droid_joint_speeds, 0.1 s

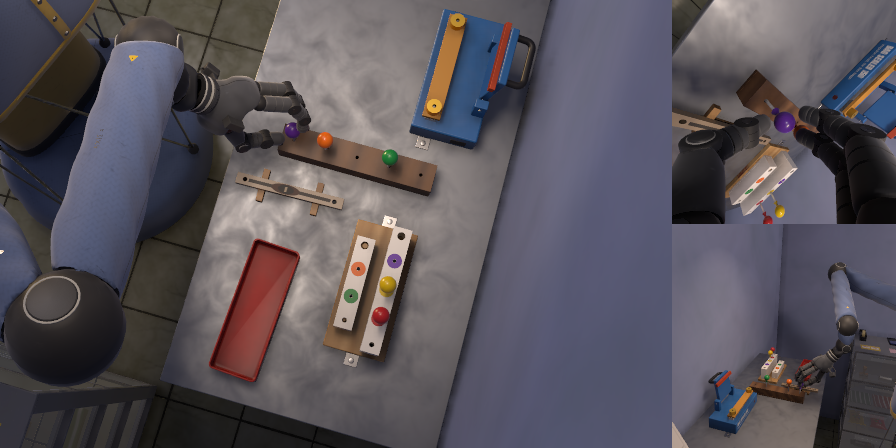R joints 108 6 -112 137 -67 -40 156, 554 149 886, 53 34 -78, 29 79 54, 31, tips 0 -27 176, 15 27 178, -15 26 178. Torso joints 609. Base. Camera 871 -127 2225, -11 14 -98, 81 59 -1

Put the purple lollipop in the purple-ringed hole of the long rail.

[-0.04, 0.00, -0.02, -0.04, 0.02, -0.03, -0.05, 0.85, 0.000, 0.011, -0.005, 0.000, -0.015, -0.001, 0.000, -0.014, 0.000, 0.001, 0.000, 0.000, 0.00]
